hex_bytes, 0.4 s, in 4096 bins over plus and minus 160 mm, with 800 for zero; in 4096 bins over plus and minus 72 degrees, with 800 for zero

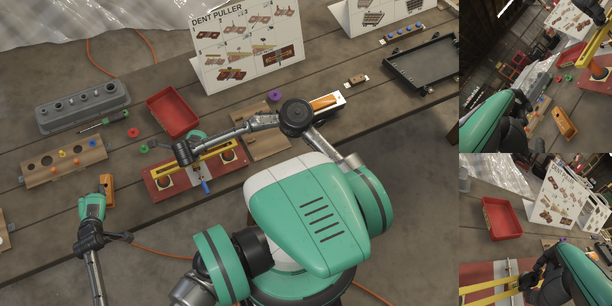R -119 1367 700, 1 100 -1, 27 1 96, 19, tips 15 23 124, 15 71 125, 7 43 74, -9 40 66, -21 39 59. L -399 1360 515, -21 92 34, -1 35 -94, 30, tips 16 -16 107, 16 -78 108, 6 -44 74, -10 -41 66, -21 -39 60. Base. Camera 1519, 0 89 45, 100 0 0

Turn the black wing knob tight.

6B872380F7FA803615CF48008008008047F780E800800800800800800800800800800800800800800800AE2800800800800800800800800800800800800800800800800800800
